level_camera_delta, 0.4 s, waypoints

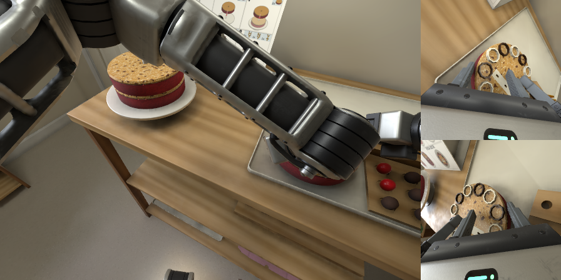R 294 296 282, -33 71 63, 93 36 8, 70. L 170 296 271, 20 71 68, 93 -36 10, 70. Base. Camera 354, 0 74 67, 100 0 0

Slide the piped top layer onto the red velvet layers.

R494495499500499502498 L505494500500501497498 B500500500
